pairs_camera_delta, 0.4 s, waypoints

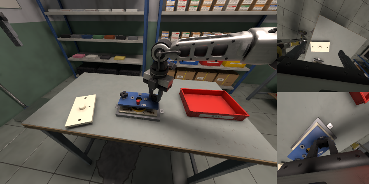R 78 24 436, 0 76 65, 77 41 -49, 31. L -431 -138 284, 0 77 64, -4 -64 77, 110. Base. Head 1 40. Camera 400, 0 -76 -64

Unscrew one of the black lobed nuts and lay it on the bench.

R: position x=-1 y=+1 z=-1 rotation rx=+0.0 ry=-40.4 rz=-34.1 grip=-10 | base forward=+0 left=+0 turn_left=+0.0
